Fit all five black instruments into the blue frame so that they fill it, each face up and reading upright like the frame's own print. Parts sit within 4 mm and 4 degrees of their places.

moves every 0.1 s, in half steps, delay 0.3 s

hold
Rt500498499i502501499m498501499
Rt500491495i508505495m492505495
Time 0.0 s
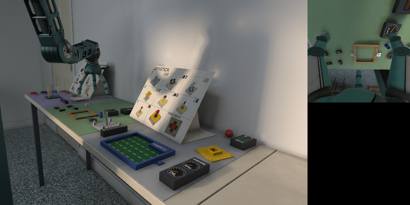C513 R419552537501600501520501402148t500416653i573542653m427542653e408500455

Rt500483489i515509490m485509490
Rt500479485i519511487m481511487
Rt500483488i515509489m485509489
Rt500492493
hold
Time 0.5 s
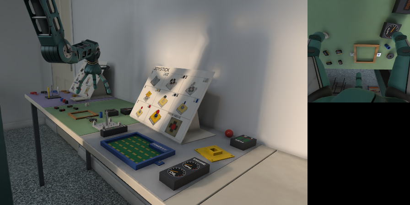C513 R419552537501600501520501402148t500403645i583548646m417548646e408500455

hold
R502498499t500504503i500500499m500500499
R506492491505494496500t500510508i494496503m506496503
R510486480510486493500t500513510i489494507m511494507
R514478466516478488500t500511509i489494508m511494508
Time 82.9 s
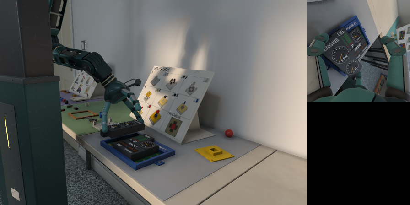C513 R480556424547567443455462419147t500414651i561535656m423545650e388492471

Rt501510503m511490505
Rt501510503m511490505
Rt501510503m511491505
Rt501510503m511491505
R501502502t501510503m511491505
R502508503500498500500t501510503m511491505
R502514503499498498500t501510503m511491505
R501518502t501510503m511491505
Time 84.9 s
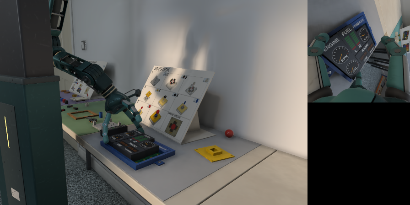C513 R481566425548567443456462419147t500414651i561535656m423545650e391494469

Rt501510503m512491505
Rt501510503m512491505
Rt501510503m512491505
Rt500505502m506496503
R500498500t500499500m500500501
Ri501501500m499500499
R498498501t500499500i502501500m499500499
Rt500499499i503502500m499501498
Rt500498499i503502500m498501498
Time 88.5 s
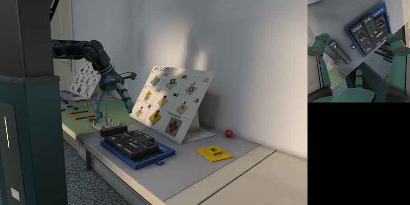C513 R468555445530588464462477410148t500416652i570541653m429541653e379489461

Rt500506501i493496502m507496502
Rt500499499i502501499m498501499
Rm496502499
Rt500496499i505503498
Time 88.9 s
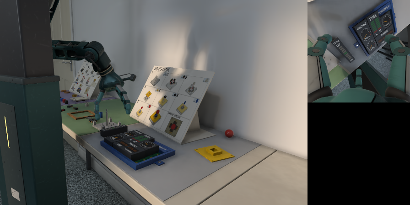C513 R467556447528590467463478410141t500420653i568539653m432539653e380489460

Rt500499500
R500502500
R501512502
R501524502
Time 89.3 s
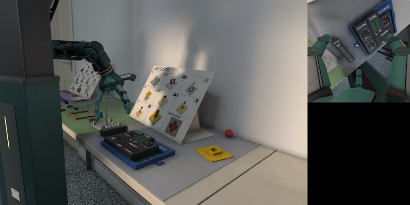C513 R467556447528590467463478410144t500419652i569540653m431540653e380489460

R500536500
R500542500499500498500
R498546501
R498544501
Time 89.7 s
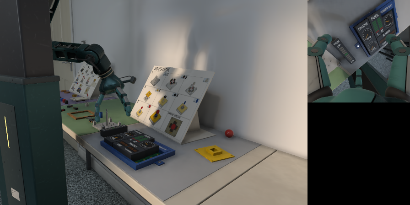C513 R467560447528590467463478410144t500419652i570540652m431540653e380490460

R500536500
R501524502
hold
hold
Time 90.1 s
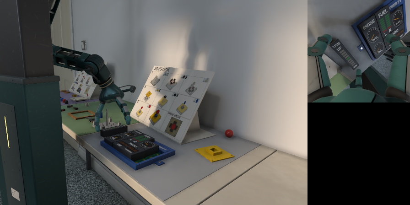C513 R467569447528590466462478410144t500419652i570540652m431540653e382491459

hold
R499500498
hold
hold
hold
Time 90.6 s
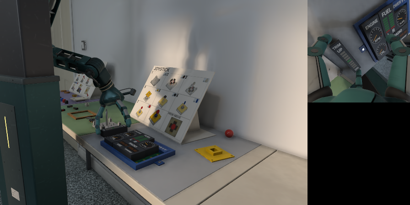C513 R467571447529590466462478410144t500419652i570540652m431540653e383491458

Rt500507500i495497500m504498500
Rt500513500i490494500m509495500
Rt500512500i490494500m509495500
Rt500507500i490494500m509495500
Rt500495501i499500501m502499501
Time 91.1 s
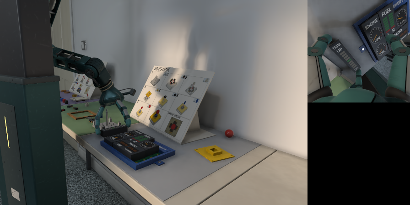C513 R467571447529590466462478410141t500421653i569540653m432539653e383491459

Rt500499501i497498501m507496502
Rt500505502i494496502m510494503
Rm508495501
R500496500t500511501i491495500m509494500
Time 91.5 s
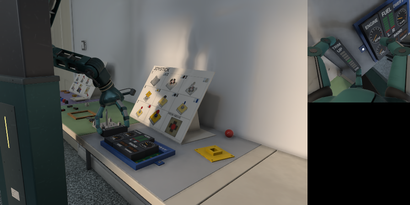C513 R467571447529590466462478410124t500428653i557533653m437536652e383491459

R500488500t500511500m509494500
R500476500m510493500
R500462500t500508500m511492501
R500452500m512492502
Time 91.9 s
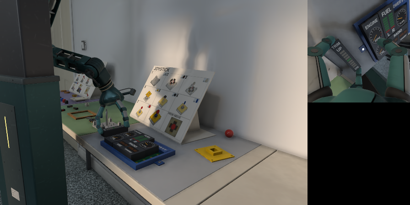C513 R467571447529590466462478410118t500427653i551529654m440535653e383491459

R500450500m511492502
R500462500m511492502
R502482499m511492502
Rm511492501
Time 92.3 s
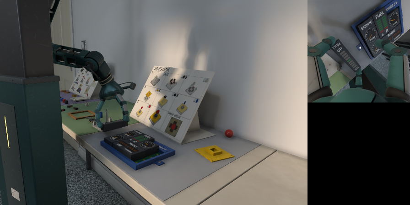C513 R467564447529590466463478410115t500429652i547527654m439535652e381490459

Rm511492501
Rm510492501
R506496495500502500500m510492501
R518488484m510492501
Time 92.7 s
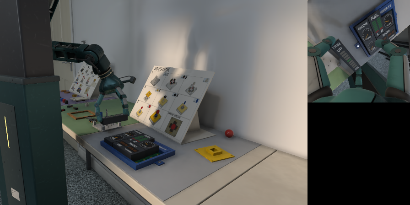C513 R467559447529590466462478410114t500428652i547527654m439535653e380489459

R533478467m510491501
R545470453501502502500m510491502
R555460440m510491502
R558452428m510491501
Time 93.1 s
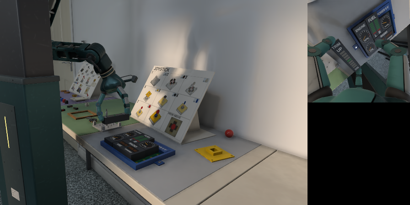C513 R469557445528590466462478410114t500428652i547527654m439535653e382490461

R558456418t501508502m510491501
R556472412t501508502m510491501
R555494410t501509502m509491501
R554518409t501509501m509491501
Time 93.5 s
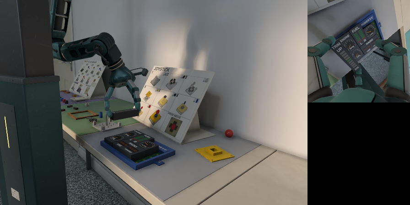C513 R481548431528590466461478410114t500428652i547527654m439535653e397496467

R553536412500498500500t501509501m509491501
R550546414t501509501m509490501
R545546420t501509501m509490501
R538540431500498500500t501509501m509490501
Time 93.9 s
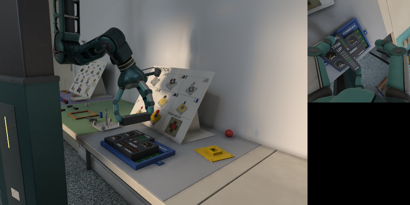C513 R492549412528590467461478410114t500428653i547527654m439535653e417501459

R529530445t501508501m509490501
R518520461t501508501m509489501
R511510479t501508501m509489501
R504504492t501509501m509489501
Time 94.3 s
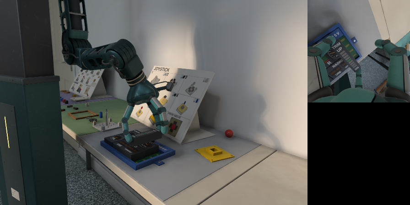C513 R501558395528590467463479410114t500428653i547527654m439535652e430501446

Rt501509501m508489501
Rt501509501m508489501
Rt501508501m508489501
Rt501508501m508489501
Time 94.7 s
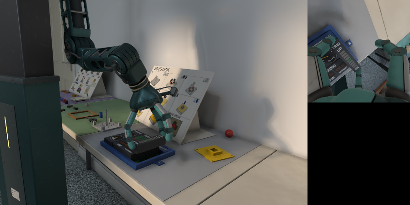C513 R503560391528590467463479410114t500428652i547527654m439535652e435500442

Rt501508501m508489501
Rt501508501m508489501
Rt501508501m508489501
R501504502t501508501m508489501
R501512502t501508501m507489501
R501516502500498500500t501509501m507489501
R501518502t501509501m508489501
R500520503t501508501m508489501
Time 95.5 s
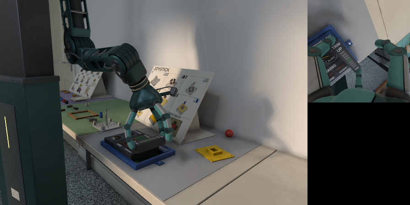C513 R503561391528590467463479410115t500428652i547527654m439535652e435500442

R498522504t501508501m508488502
R497520502t501508501m508489502
R497518502t501508501m508489502
R498516501t501508501m508488501
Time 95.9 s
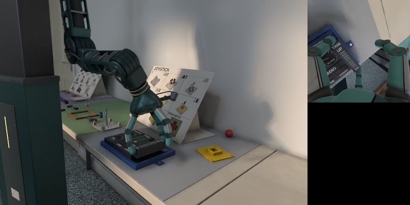C513 R503565392529590467464479409114t500428652i547527654m439535652e435500442

R500516500t501508501m508488501
R502510499t501508501m508488501
R500506500t501508501m508489501
Rt501508501m508489501
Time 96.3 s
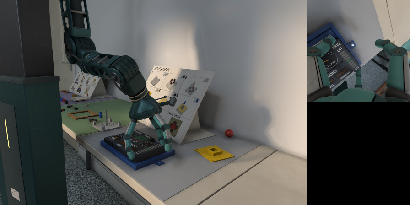C513 R503569392529590467464479409115t500428652i547527654m439535652e435500442

Rt501508501m508489501
R500500500502500499500t501508502m508489502
Rt501508502m508489502
Rt501509501m508489502
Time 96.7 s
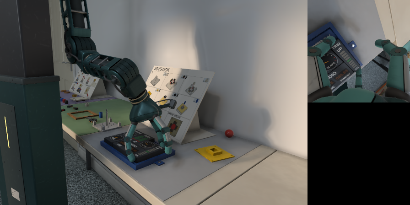C513 R503570392528590467464478409114t500428652i547527654m439535652e435500441

Rt501509501m508489502
Rt501508501m508489501
Rt501504501m504494501
R500500500t500500501m501500500
R500498500t500499500i501501500m499500500
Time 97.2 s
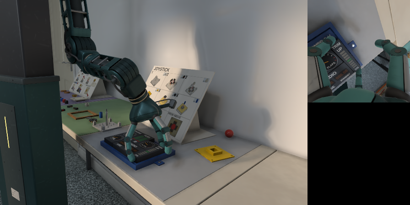C513 R503570392529590468464479409115t500428653i547527654m439535652e435500441

Rt500499500i502501500m498501500
Rt500499500i503502500m498501500
Rt500498500i503502500m498501500
Rt500494499i512507499m493504500
R500498500t500493499i518510499m491505500
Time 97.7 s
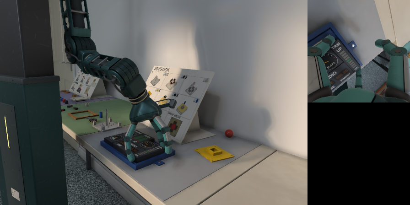C513 R503570392529590468464479409118t500426653i548528654m438536652e435500441

R502498499t500497500i516509499m494504500
R503498498m499501500
R503496498m502499500
Rt500501500m503498500
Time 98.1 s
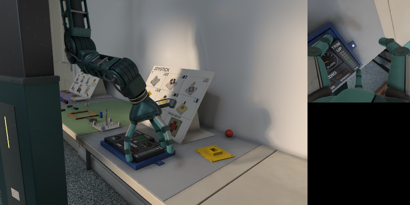C513 R503570392529590468463479409136t500420652i559534654m431540652e435500441

R502492499
R502482499
R499470498
R500458500
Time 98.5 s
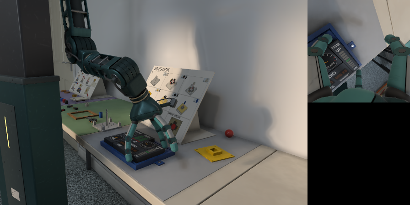C513 R504569392529590468464479409142t500420652i568539653m430540652e436500441

R494446505499500498500
R483436513498500494500
R467434523497500490500
R454440532496498488500
